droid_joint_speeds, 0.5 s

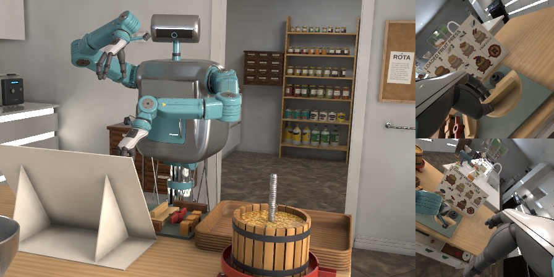R joints 112 11 -67 96 71 -110 77, 457 -5 423, 0 0 -100, 100 0 0, 96, tips 15 -12 123, 21 106 124, 4 106 125. L joints 79 34 -80 88 43 -73 65, 603 175 129, 0 0 -100, -99 -11 0, 8, tips 15 -35 124, 23 -58 125, 6 -58 125. Torso joints 359. Base. Camera 1775 1125 506, -86 -48 -18, -49 87 3

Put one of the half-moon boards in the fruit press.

[0.00, 0.00, 0.00, 0.00, 0.00, 0.00, 0.00, 0.00, 0.000, 0.000, 0.000, 0.000, 0.000, 0.000, 0.000, 0.000, 0.000, 0.00, 0.00, 0.00, 0.00, 0.00, 0.00, 0.00, 1.00, 0.000, 0.000, 0.000, 0.000, 0.000, 0.000, 0.000, 0.000, 0.000, 0.000, -0.011, 0.114, -0.173]
